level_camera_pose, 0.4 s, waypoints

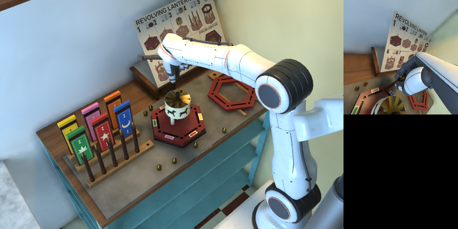R -14 926 1008, 1 100 5, 10 -5 99, 5, tips 22 54 176, 35 79 178, 8 81 178, -14 58 84, -29 54 78. Base. Camera 1129, -2 75 66, 100 2 0
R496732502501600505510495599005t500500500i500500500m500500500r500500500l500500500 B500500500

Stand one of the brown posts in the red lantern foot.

R496733502501600505510495599000t502515495i498492497m500493497l500499501
